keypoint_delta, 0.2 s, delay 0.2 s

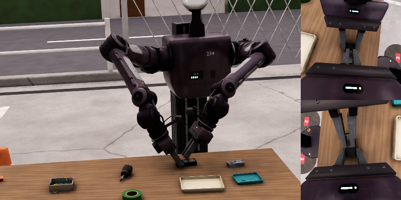R 73 713 1722, 50 86 9, 19 0 -98, 34. L 102 690 1731, -58 81 -11, -19 0 98, 9. Camera 730, -1 26 96, 100 4 0

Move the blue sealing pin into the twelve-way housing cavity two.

R500509502504501466491502533 L498507499487491503489491494
